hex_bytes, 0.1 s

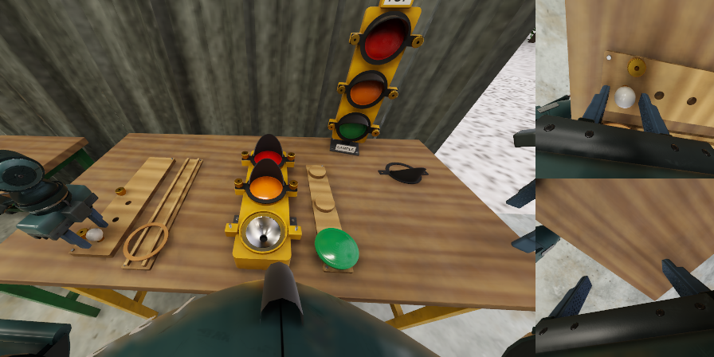R 464 284 184, -1 100 -1, 65 1 76, 110. L -436 411 229, 1 100 0, 8 0 100, 46. Base. Head 3 44. Camera 1307, 0 69 72, 100 0 0

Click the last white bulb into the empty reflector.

8008008008008008000088007FF8007E4802800A2C800800800800800
